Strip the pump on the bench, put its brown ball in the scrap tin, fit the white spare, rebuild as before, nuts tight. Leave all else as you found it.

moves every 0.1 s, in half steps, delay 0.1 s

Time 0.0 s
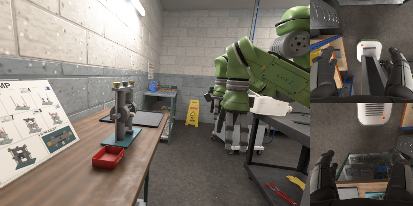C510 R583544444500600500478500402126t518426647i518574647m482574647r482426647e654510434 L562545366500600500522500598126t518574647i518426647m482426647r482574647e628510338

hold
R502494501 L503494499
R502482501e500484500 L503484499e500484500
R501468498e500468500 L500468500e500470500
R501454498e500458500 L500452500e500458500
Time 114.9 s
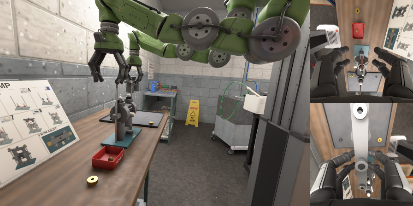C510 R466508487500600500598500482023t518480645i518520646m482520646r482481646e539464466 L460506383499600500401499512060t518538647i518462647m482462647r482537646e532468366

R473462398 L496526420501448498500
R478478392e480480456 L501534439500430500500
R482486389 L503540453500414500500e504528482
R484492388e488492473 L507546466500404500500e506530487
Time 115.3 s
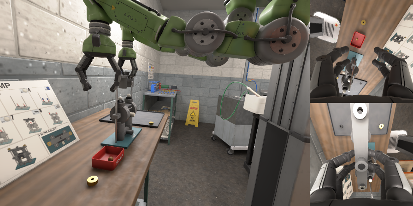C510 R460504465500600500598500482023t518480645i518520646m482520646r482481646e535460457 L459513370500600501406500465060t518538647i518462647m482462647r482537646e533474360

R485492386e478498451 L507546470500400500500e502516495
R490498390 L508550473498398499500
R494492395 L506544472499398502500
R521496418 L506548472500398500500
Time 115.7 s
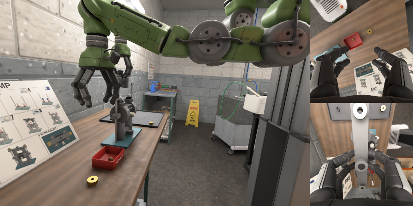C510 R457503445500600501598500482023t518480645i518520646m482520646r482481646e533460449 L460522365500600500446500416060t518538647i518462647m482462647r482537646e534478358

R554500443 L506548472500398500500
R559510471 L508546473500398500500
R542518490 L510546474499398502500
R520514500 L507546475500396500500
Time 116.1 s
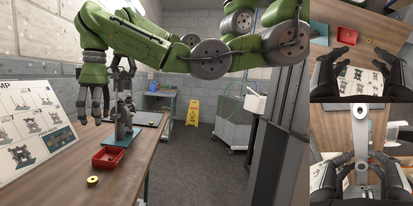C510 R465504433499600500598501482023t518480645i518520646m482520646r482481646e539464444 L461532358500600501516501401060t518538647i518462647m482462647r482537646e535488356

L504548476500398500500
L501548472500398500500
R502500501 L504550471500400500500
L507556475500410500500
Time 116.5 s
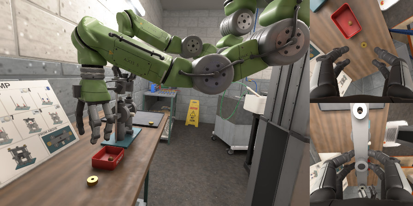C510 R466506433500600500598500482023t518480645i518520646m482520646r482481646e540466444 L461543353500600501578500438060t518538647i518462647m482462647r482537646e536497353

L509566480499426502500
L506578487499450502500
L504586495499472502500
L503578499499488502500
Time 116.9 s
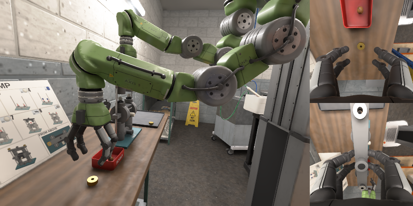C510 R467506433500600500598500482023t518480645i518520646m482520646r482481646e541466444 L462558349500600500598500480060t518538647i518462647m482462647r482537646e538504352

L502560501
L502532501
hold
hold
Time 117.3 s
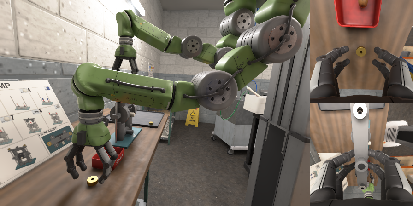C510 R466506433500600500598500482023t518480645i518520646m482520646r482481646e540466444 L461569349500600500599500483060t518538647i518462647m482462647r482537646e539506352

hold
L502498501500500500500
hold
R501498503
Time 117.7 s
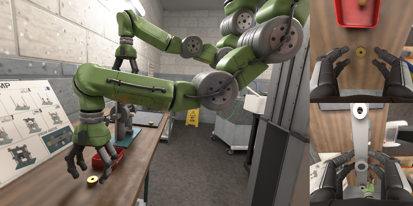C510 R467506433500600500598500482023t518480645i518520646m482520646r482481646e540466444 L462569349500600500599500483060t518538647i518462647m482462647r482537646e539507352

R502498505
hold
hold
hold
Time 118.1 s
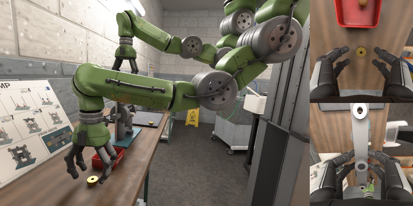C510 R466506434500600500598500482023t518480645i518520646m482520646r482481646e540466444 L461569349500600500599500483060t518538647i518462647m482462647r482537646e539506352

R504498502 Lt500496500i500504500m500503500r500497500
Lt500491500i500509500m500509500r500491500
R504500502 Lt500488500i500512500m500512500r500488500
R504504502 Lt500488500i500512500m500512500r500488500
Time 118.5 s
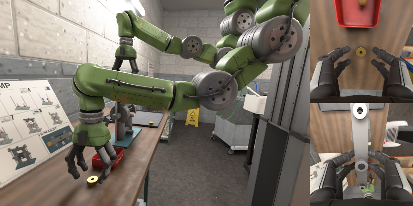C510 R466507434500600500598500482023t518480645i518520646m482520646r482481646e540466444 L462569349500600500599500483048t518532647i518467647m482467647r482532646e539506352

R504508502 Lt500494498i500508498m500508498r500493498
R504508500 Lt500482494i500526491m500525491r500475492
R504506500 Lt500499500i500502500m500502500r500499500
R504506500 Lt500490497i500514496m500514496r500487496
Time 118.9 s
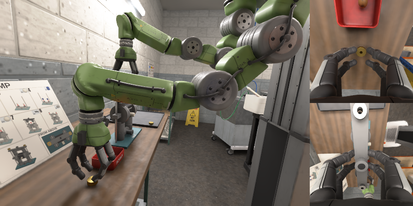C510 R467509434500600500598500482023t518480645i518520646m482520646r482481646e541467444 L462569349500600500599500483012t518515644i518487643m482486643r482514643e539506352

R504508502 Lt500507503i500490504m500491504r500509504
R504508502
R502508501 Lm500490503
R502508501
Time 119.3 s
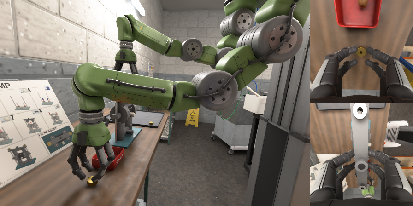C510 R467511434500600500598500482023t518480645i518520646m482520646r482481646e541469444 L462569349500600500599500483024t518521646i518481646m482481646r482520646e539506352

R504508502
R504508502
R504508502
R504508502
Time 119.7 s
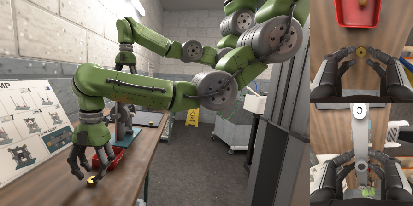C510 R467514434500600500598500482023t518480645i518520646m482520646r482481646e541471444 L462569349500600500599500483027t518522647i518479647m482478646r482521647e539506352

R504508502
R504508502
R504508502
hold
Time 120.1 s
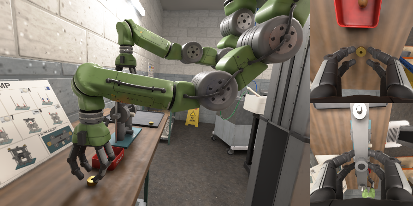C510 R467516434500600500598500482023t518480645i518520646m482520646r482481646e541472444 L462569349500600500599500483027t518522647i518479647m482478646r482521647e539506352

hold
hold
hold
L501498503
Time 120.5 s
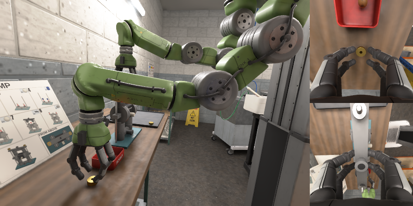C510 R467516434500600500598500482023t518480645i518520646m482520646r482481646e541472444 L462569349500600500599500483027t518522647i518479647m482478646r482521647e539506352

L500500504
hold
hold
L504496502
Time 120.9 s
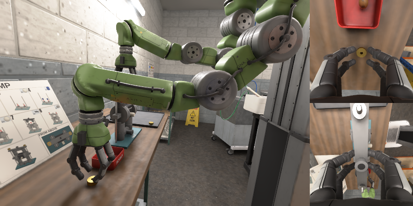C510 R467516434500600500598500482023t518480645i518520646m482520645r482481646e541472444 L461569349500600500599500483027t518522647i518479647m482478646r482521647e539506352

Rm500463480r500536481
R504496502
L502498501
hold
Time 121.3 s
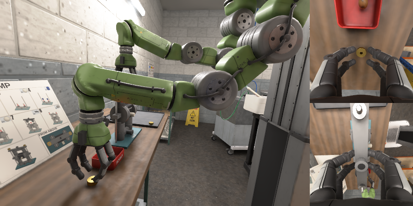C510 R467516434500600500598500482023t518480645i518520646m482520646r482480646e541472444 L461569349500600500599500483027t518522647i518479647m482478646r482521647e539506352

hold
R502500501t500517493i500474488m500474489r500525489
R502502501t500504498i500493498m500493498r500506498
Rt500499500i500501500m500501500r500499500
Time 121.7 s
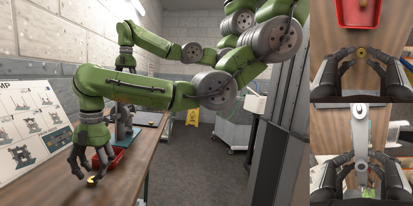C510 R467516434500600500598500482024t518480645i518520646m482520646r482480646e541472444 L461569349500600500599500483027t518522647i518479647m482478646r482521647e539506352

R504498502t500499500i500501500m500501500r500499500
R502484501t500499500i500502500m500502500r500499500
R503464503t500498500i500502500m500502500r500499500
R505442513r500499500
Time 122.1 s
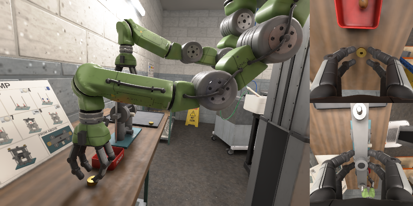C510 R466514434500600500598500482029t518477646i518523646m482523646r482478646e541472444 L461569349500600500599500483027t518522647i518479647m482478646r482521647e539506352

R511436529t500499500i500502500m500502500r500498500
R522452564t500499500i500502500r500497500
R530476601
R534494625t500498500m500501500
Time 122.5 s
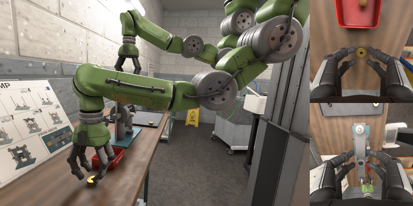C510 R470503446499600500598501482033t518476646i518525646m482525646r482475646e544464449 L461569349500600500599500483027t518522647i518479647m482478646r482521647e539506352

R535502634t500499500i500501500
R538510631t500499500
R540520621501498498500t500500501
R546540599
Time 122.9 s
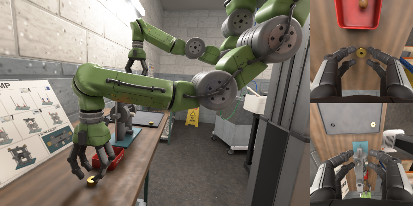C510 R476504469499600499598500482035t518474646i518526646m482525646r482474646e549465457 L461569349500600500599500483027t518522647i518479647m482478646r482521647e539506352

R550560575
R556588547e543570511 Le497496501
R559606529
R561620516m500501501
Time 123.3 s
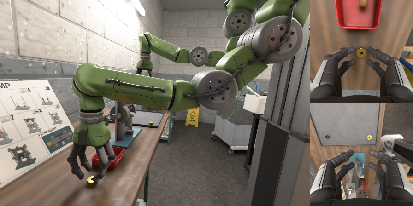C510 R486519483500600499599500483035t518474647i518526646m482525646r482474646e557473462 L461569349500600500599500483027t518522647i518479647m482478646r482521647e539506352

R557624510
R547628508
R534628507
R521622503
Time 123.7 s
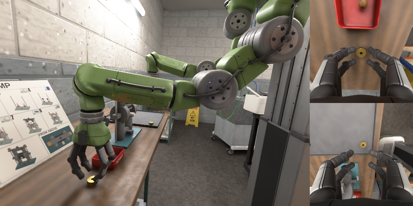C510 R497545486500600500599500483035t518475647i518526646m482526647r482474646e568490461 L462569349500600500599500483027t518522647i518479647m482478646r482521647e539506352

R511610500
R504582500
R502554501
R500526500
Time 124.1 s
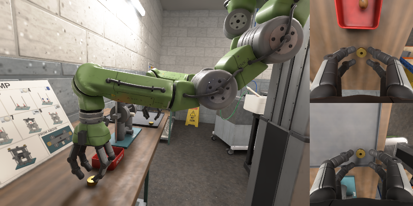C510 R499567486501600500599499483035t518475647i518526646m482526647r482474646e571500460 L461569349500600500599500483027t518522647i518479647m482478646r482521647e539506352

hold
hold
hold
hold
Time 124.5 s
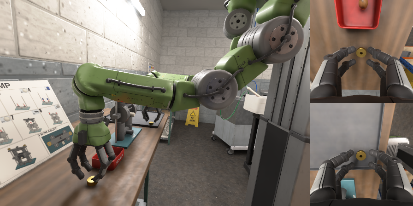C510 R499568486500600500599500483035t518475647i518526646m482526647r482474646e571500460 L461569349500600500599500483027t518522647i518479647m482478646r482521647e539506352

hold
R501498498
hold
hold
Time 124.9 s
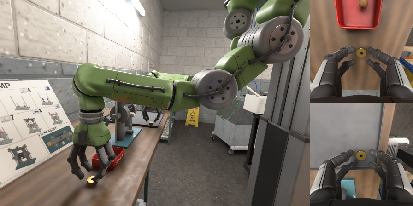C510 R498568486500600500599500483035t518475647i518526646m482526647r482474646e571500460 L461569349500600500599500483027t518522647i518479647m482478646r482521647e539506352

hold
R502512501 L502512501
R502524501 L502524501
R502528501 L502526501
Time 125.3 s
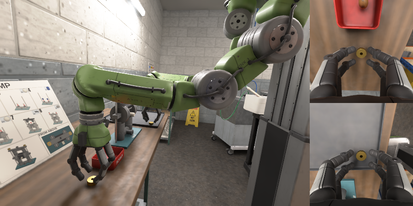C510 R499571486500600500599500483035t518475647i518526646m482526647r482474646e571501460 L461572349500600500599500483027t518522647i518479647m482478646r482521647e539506352

R500522500 L502520501
R501512498
L504504500
hold
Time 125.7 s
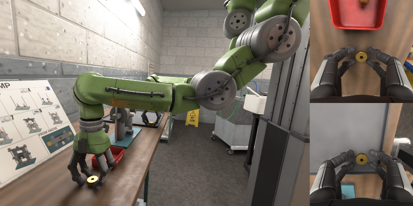C510 R498574486500600500599500483035t518475647i518526646m482526647r482474646e570502460 L461574349500600500599500483027t518522647i518479647m482478646r482521647e539506352

hold
hold
hold
hold
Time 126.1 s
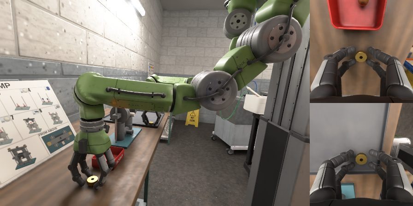C510 R498574486500600500599500483035t518475647i518526646m482526647r482474646e571502460 L462575349500600500599500483027t518522647i518479647m482478646r482521647e539507352

Rm500500499 L501498498
hold
hold
Rt500499500
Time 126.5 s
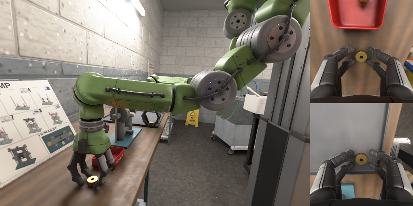C510 R498574486500600500599500483035t518475647i518526646m482526646r482474646e571502460 L461575349500600500599500483027t518522647i518479647m482478646r482521647e539507352

Rm500500501
Rt500505500i500496500m500496501r500504500 Lt500495500i500505500m500504500r500495500
hold
Rt500505500i500496500m500495500r500504500 Lt500494500i500505500m500504500r500495500
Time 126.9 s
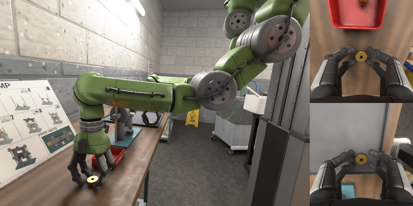C510 R498574486500600500599500483031t518477647i518524646m482524647r482476646e571502460 L461575349500600500599500483023t518519647i518481647m482480646r482519647e539507352

Rt500505500i500496500m500494500r500504500 Lt500495500i500505500m500504500r500495500
Rt500505500i500496500m500495500r500504500 Lt500495500i500505500m500504500r500495500
Rt500505500i500496500m500495500r500504500 Lt500495500i500505500m500504500r500495500
Rt500505500i500496500m500495500r500504500 Li500505500m500504500r500495500
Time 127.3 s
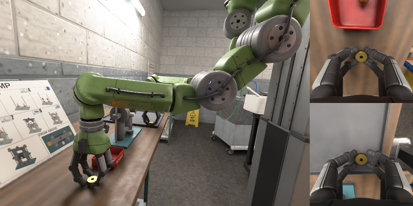C510 R498574486500600500599500483020t518483647i518519646m482519647r482481646e571502460 L461575349500600500599500483010t518513647i518486647m482484646r482513647e539507352

Rt500505500i500496500m500495500r500504500 Lm500504500
Rt500505500i500496500m500495500r500504500 Li500501499m500502500r500499499
Ri500496500m500495500r500504500 Lt500496498i500506497m500505498r500494497
Rt500501500i500496500m500496500r500504500 Lt500492496i500511495m500509496r500489495
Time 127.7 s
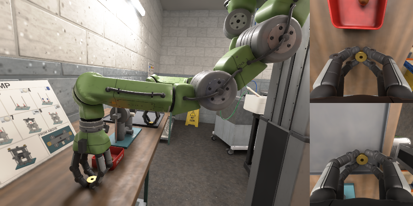C510 R498574486500600500599500483010t518489647i518515646m482513647r482485646e571502460 L461575349500600500599500483006t518511647i518489647m482487647r482511647e539507352

Ri500499500r500504500 Lt500493497i500510496
R502492501t500504498i500497499m500496498r500503499 L502488501
R502476501t500508497i500492497m500491496r500507497 L502470501r500492497
R502448501500496500500t500509496i500491496m500491495r500507496 L502442501500498500500
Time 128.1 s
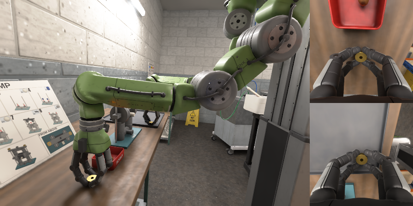C510 R498573486500600500599500483008t519489647i518513646m482511647r482489646e571502460 L461573349500600500599500483001t518508646i518491646m482489646r482508646e539507352

R503422499500486500500t500508497i500491496m500492497 L503412499500494500500
R502398501500470500500m500493497 L503386499500490500500
R502384501500452500500r500504499 L502374501500484500500
R496378498500440500500 L501372512499480497500
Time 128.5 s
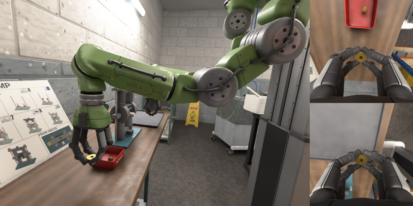C510 R498556486500600500600500498002t519493646i518511645m482507645r482492644e572497460 L462554349499600500599501488001t518508646i518491646m482489646r482508646e539504352

R486380496500432500500e478430505 L500376529499478497500e478472505
R474384495501428498500 L499386552501478498500
R461386494499422497500 L498394574501478498500
R451388491498418499500 L500402588501478498500
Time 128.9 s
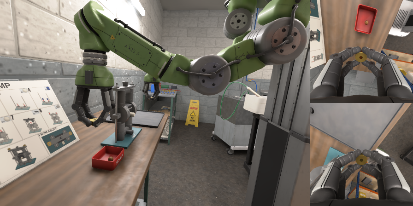C510 R495532485499600501589500545002t519493646i518511645m482507645r482492645e568484460 L461530357499600500600501503001t518508646i518491646m482489646r482508646e534498354

R445390491500416500500 L503404596501478498500
R444400479500418500500e433450507 L504410598500478500500
R446414463500418500500 L504416600500478500500
R449436442500418500500 L503434606500478500500
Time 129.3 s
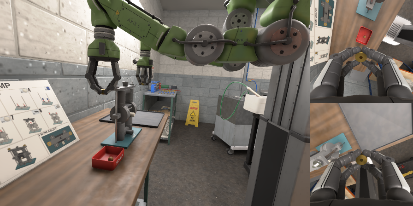C510 R483511482500600500549500587002t519493646i518511645m482507645r482492645e556470462 L462511377499600499598501519001t518508646i518491646m482489646r482508646e533479362

R455458419500416500500e461464474 L503454615501476498500
R463478407499422502500e468484468 L505472616503476499500
R471490408499432502500 L506486610502478501500
R480500427499450502500 L507500588502482501500
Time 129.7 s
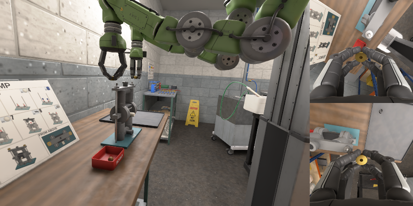C510 R473503466500600500494500600002t519493646i518511645m482507645r482492645e548462458 L462503400501600499593500536001t518508646i518491646m482489646r482508646e530468373

R489512456499470502500 L504512554502490501500
R497516481499486502500 L503516523502496501500
R501508492 Le507488499
Le509480495
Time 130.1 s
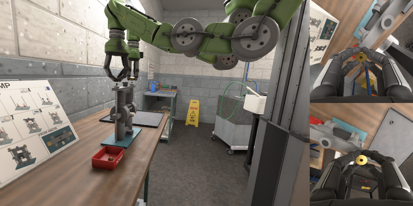C510 R471506458500600500474500596002t519493646i518511645m482507645r482492645e546463454 L462505411501600500591500542001t518508646i518491646m482489646r482508646e527470379

L504498495501500503500
hold
Le503474497
Le501472498
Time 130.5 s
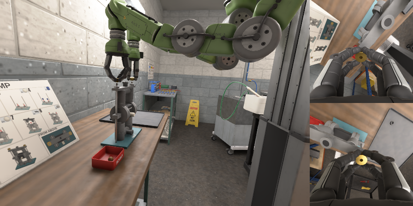C510 R471505457500600500474500597002t519493646i518511645m482507645r482492645e546463454 L462506410500600500591500542001t518508646i518491646m482489646r482508646e528471379

Le503470499
Le501472498
L503498499
Le501472498
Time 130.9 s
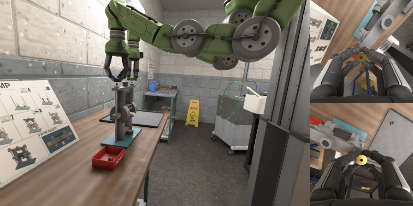C510 R471506458500600500474500597002t519493646i518511645m482507645r482492645e546463454 L462506411500600500591500542001t518508646i518491646m482489646r482508646e528471379

Le503470499
hold
R505498498 L503496497
hold
